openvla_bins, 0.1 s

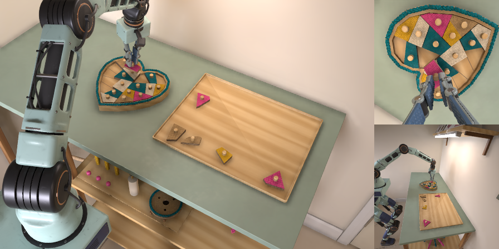R -198 -232 1343, -15 54 83, -80 43 -43, 13. Base. Camera 974, 4 -66 -75

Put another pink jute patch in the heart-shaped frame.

114 122 135 128 132 133 0 128 128 128
